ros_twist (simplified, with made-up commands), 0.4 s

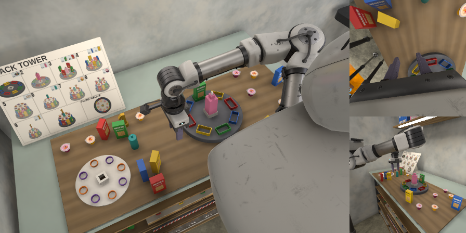R 563 115 137, 0 0 -100, 100 -1 0, 44. Base. Camera 82 297 862, 58 -22 -78, -42 -91 -6

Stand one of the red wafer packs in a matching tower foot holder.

twist: {linear: {x: -0.157, y: 0.166, z: -0.039}, angular: {x: -0.01, y: 0.00, z: 0.00}}
gripper: {position: 0.044}
cmd_vel: {linear: {x: 0.000, y: 0.000}, angular: {z: 0.000}}
